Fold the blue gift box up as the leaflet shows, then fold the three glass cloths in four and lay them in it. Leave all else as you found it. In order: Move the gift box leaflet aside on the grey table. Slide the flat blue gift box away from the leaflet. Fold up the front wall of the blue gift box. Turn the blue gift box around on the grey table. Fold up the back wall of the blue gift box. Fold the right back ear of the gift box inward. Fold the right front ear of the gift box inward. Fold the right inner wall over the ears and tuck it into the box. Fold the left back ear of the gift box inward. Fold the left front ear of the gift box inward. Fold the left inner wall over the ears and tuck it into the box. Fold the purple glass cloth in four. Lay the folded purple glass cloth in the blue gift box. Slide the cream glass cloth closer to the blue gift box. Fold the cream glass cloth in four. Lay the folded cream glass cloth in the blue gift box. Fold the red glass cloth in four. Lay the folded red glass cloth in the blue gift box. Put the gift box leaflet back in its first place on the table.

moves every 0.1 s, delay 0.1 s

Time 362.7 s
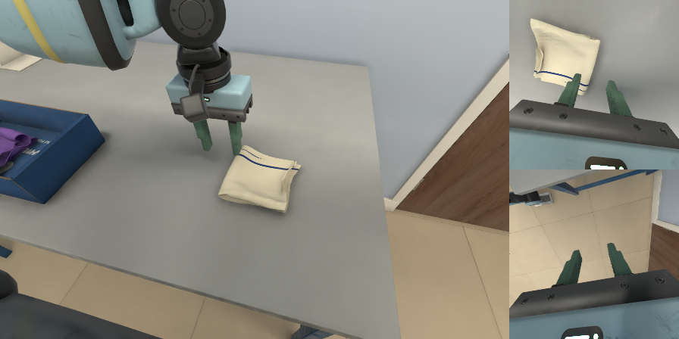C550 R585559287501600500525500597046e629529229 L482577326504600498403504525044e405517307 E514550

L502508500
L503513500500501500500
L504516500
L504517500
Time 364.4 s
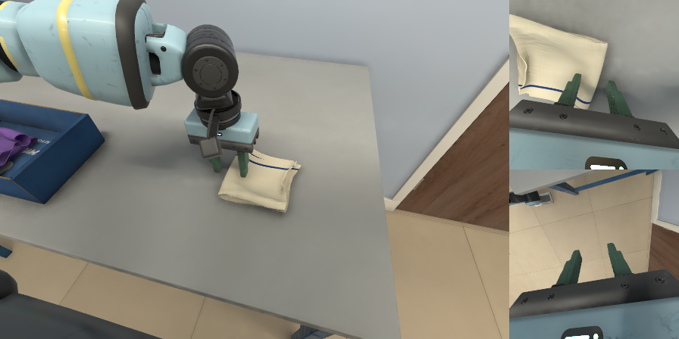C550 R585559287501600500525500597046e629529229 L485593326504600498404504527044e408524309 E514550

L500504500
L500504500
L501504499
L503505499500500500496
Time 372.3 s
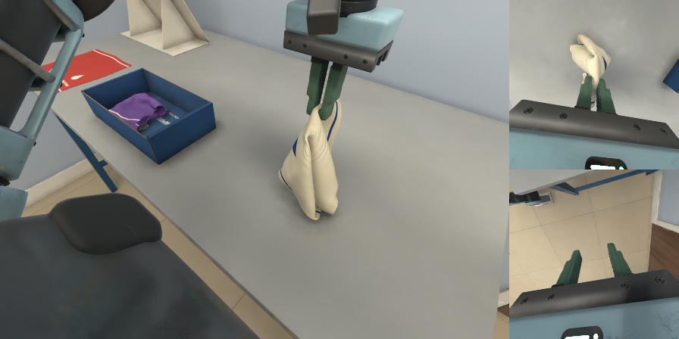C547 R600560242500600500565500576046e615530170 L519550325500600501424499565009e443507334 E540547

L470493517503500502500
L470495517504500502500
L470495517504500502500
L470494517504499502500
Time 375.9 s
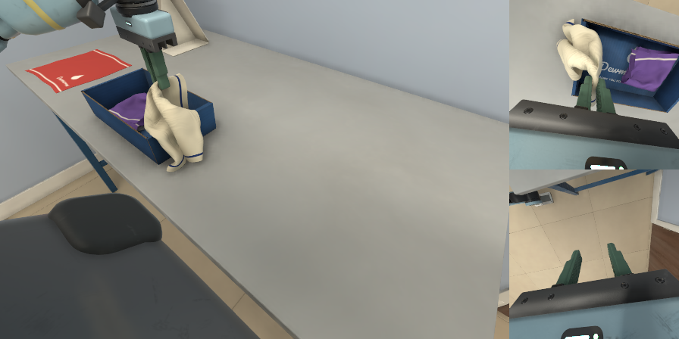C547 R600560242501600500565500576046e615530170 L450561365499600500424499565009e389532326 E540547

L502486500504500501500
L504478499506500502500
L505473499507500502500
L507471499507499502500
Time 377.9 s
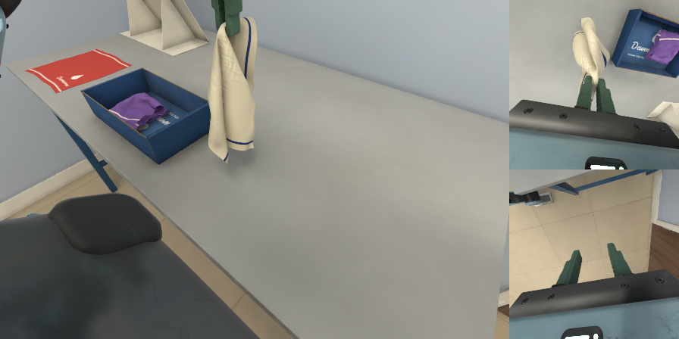C547 R600560242501600500565500576046e615530170 L489530348497599515424488563009e419507333 E540547

L527498486497500499500e521490499
L527499485497500499500
L527499485497500499500
L526500485497500499500
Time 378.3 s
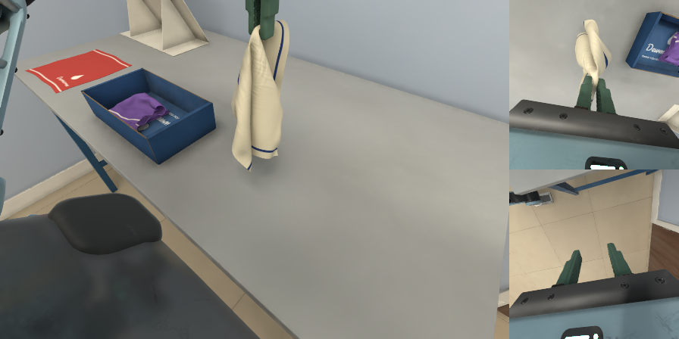C547 R600560242501600500565500576046e615530170 L501530341499599511424492564009e429504333 E540547

L526500484496500499500
L526500484496500499500
L525500484496501500500e523494496
L525500484496501500500
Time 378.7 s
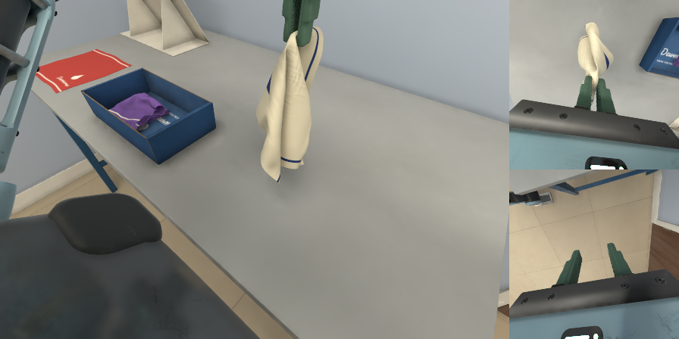C547 R600560242501600500565500576046e615530170 L512530334499600505424496565009e439502332 E540547

L525500484497500499500
L520500487497500499500
L513500491
L506500496499500500500
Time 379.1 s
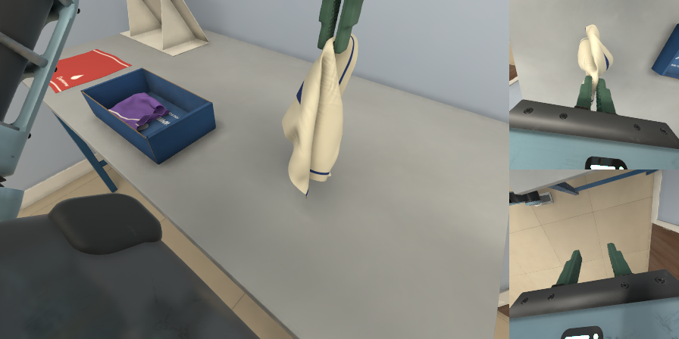C547 R600560242501600500565500576046e615530170 L522530328500600501424499565009e448500330 E540547

hold
hold
hold
L500500500 E499500
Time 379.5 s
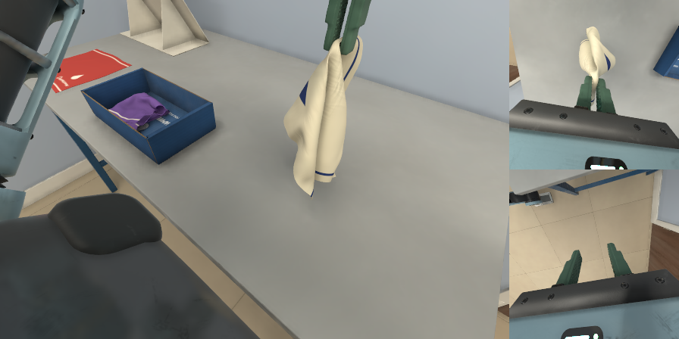C547 R600560242501600500565500576046e615530170 L523530327500600500424500565009e450500330 E540547

E486497
E460491
E433485
E420482
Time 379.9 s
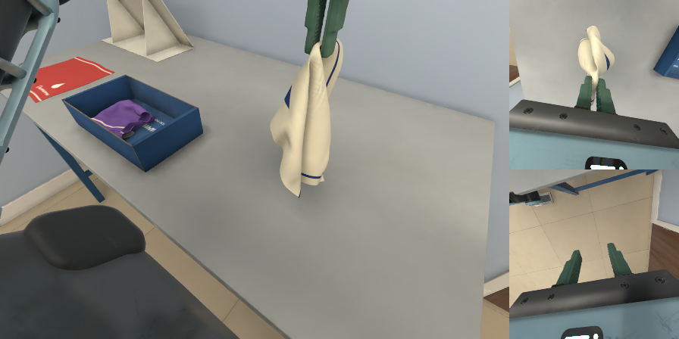C546 R599560251501600500558500582046e620530181 L514530329500600500418500558009e441501325 E535546

E430484
E456490
hold
hold
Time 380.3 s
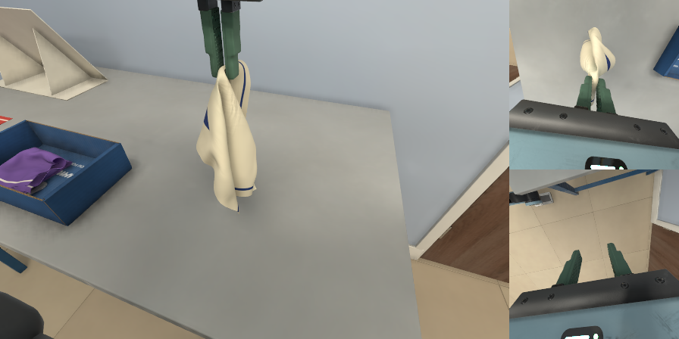C542 R589562278501600500533500594046e629531216 L486531330500600500406500533009e417502306 E519542

hold
hold
hold
hold
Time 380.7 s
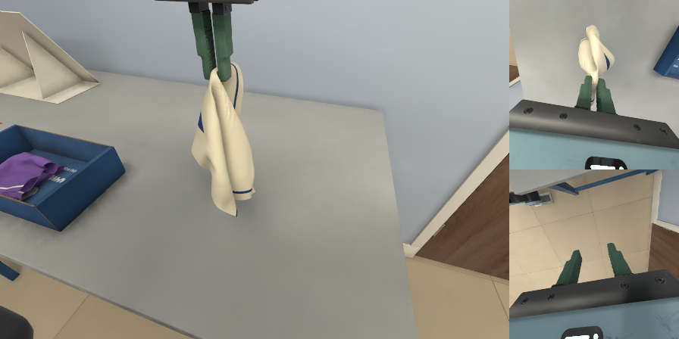C542 R589562279501600500532500595046e629531218 L485531330500600500405500532009e416502305 E518542

hold
hold
hold
hold
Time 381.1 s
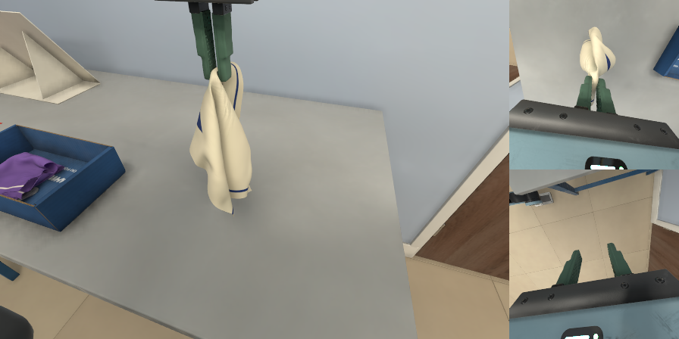C542 R589562279501600500532500595046e629531218 L485531330500600500405500532009e416502305 E518542

hold
hold
hold
hold
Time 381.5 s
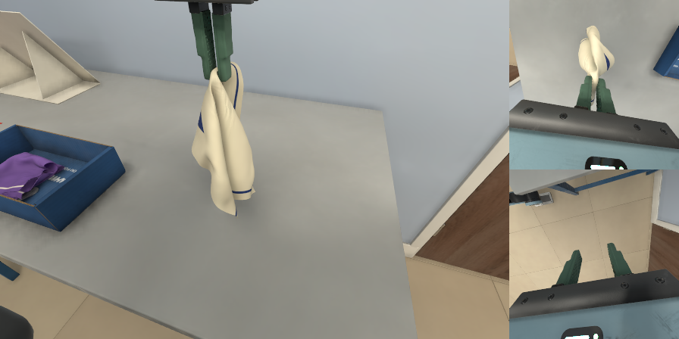C542 R589562279501600500532500595046e629531218 L485531330500600500405500532009e416502305 E518542

hold
hold
hold
hold
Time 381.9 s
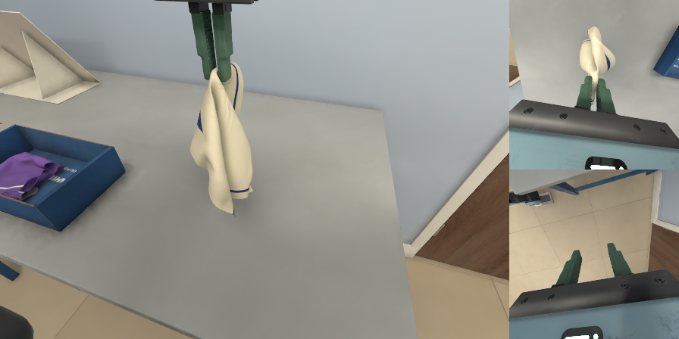C542 R589562279501600500532500595046e629531218 L485531330500600500405500532009e416502305 E518542

hold
hold
hold
hold
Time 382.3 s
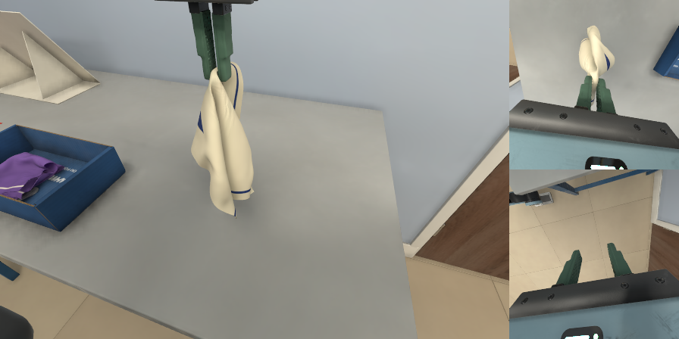C542 R589562279501600500532500595046e629531218 L485531330500600500405500532009e416502305 E518542

hold
hold
hold
hold
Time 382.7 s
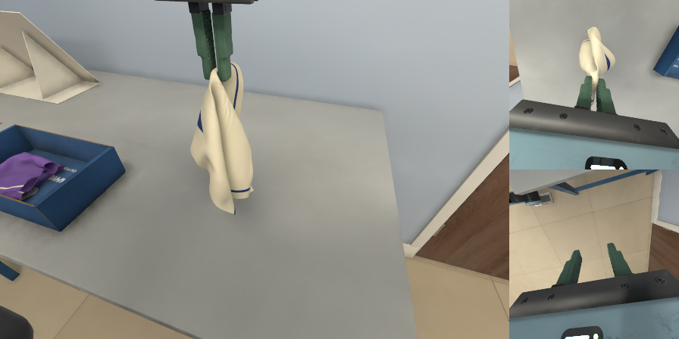C542 R589562279501600500532500595046e629531218 L485531330500600500405500532009e416502305 E518542

hold
hold
hold
L505501498
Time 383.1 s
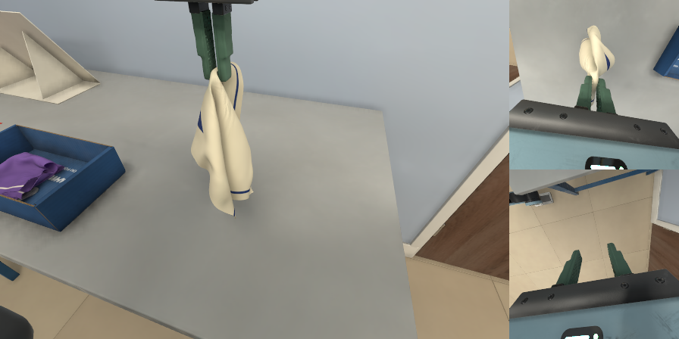C542 R589562279501600500532500595046e629531218 L485531330500600500405500532009e416502305 E518542

L510501496
L515501493
L519502491
L520502491e515494499
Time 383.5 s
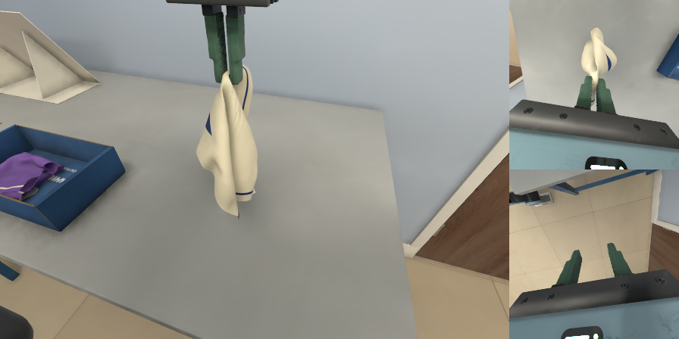C542 R589562279501600500532500595046e629531218 L490532327500600500405500532009e419502305 E518542

L520502491
L520502490
L520502491
L520502491
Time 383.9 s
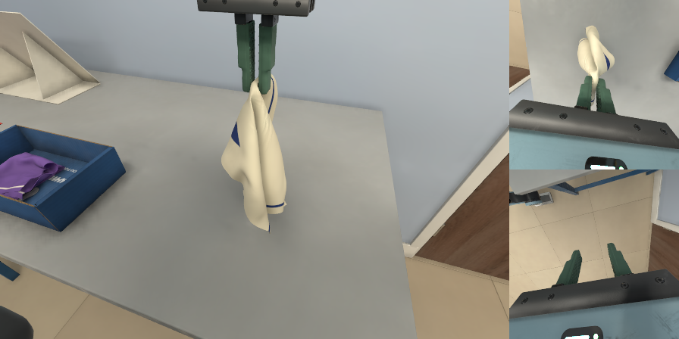C542 R589562279501600500532500595046e629531218 L499533323500600500405499532009e426500305 E518542

L520502491
L520502491
L520502491
L520502491
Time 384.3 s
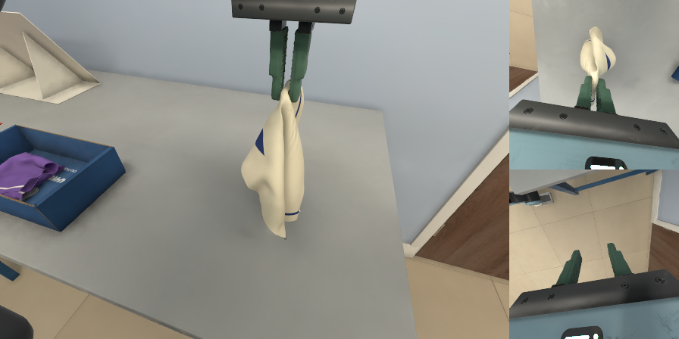C542 R589562279501600500532500595046e629531218 L507534319500600500405499532009e434500305 E518542

L520503490e517496496
L519506490
L518508491
L515512493
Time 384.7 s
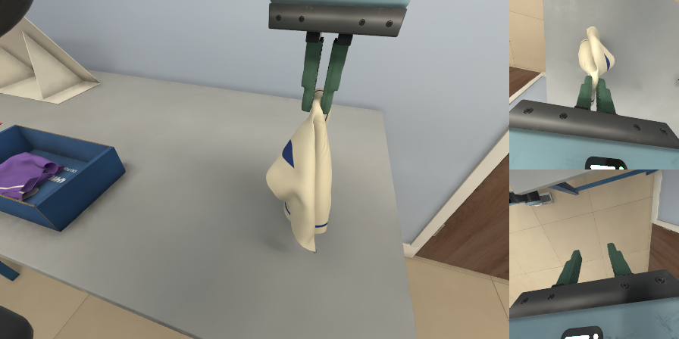C542 R589562279501600500532500595046e629531218 L516536315500600501405499532009e441499303 E518542

L510516494
L500518498
L492517502
L487517504
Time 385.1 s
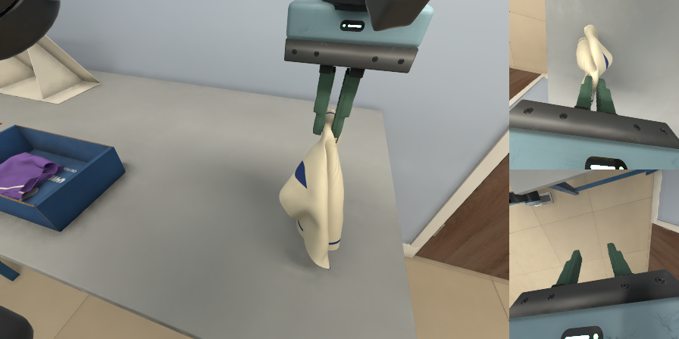C542 R589562279501600500532500595046e629531218 L518543313500600501405500532009e444501304 E518542

L486517504499500500500
L486515505e483505504
L485515505500500499500
L485515505500500498500
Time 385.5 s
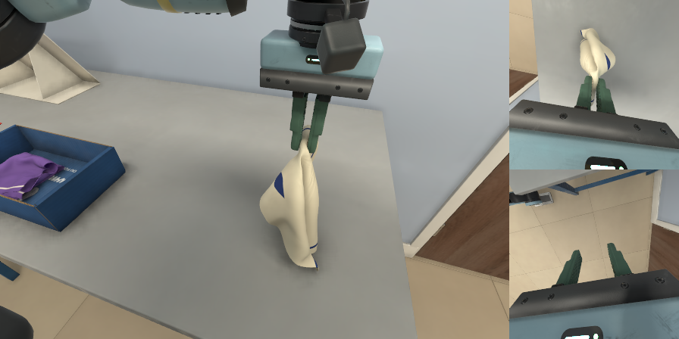C542 R589562279500600500532500595046e629531218 L512550315500600500405500532009e437505307 E518542

L486514505499500498500
L492508503
hold
hold
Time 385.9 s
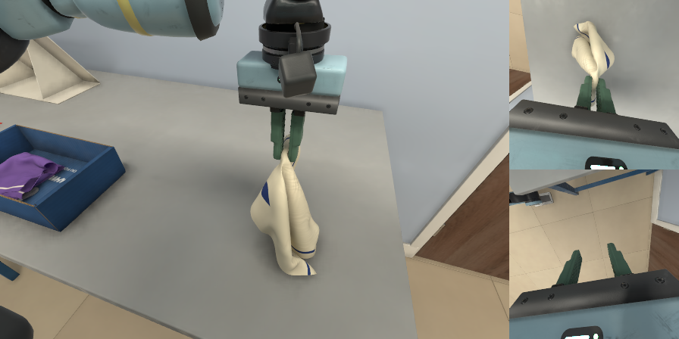C542 R589562279501600500532500595046e629531218 L508555317503600499405503532009e430508309 E518542

hold
hold
hold
L493506502500500499500
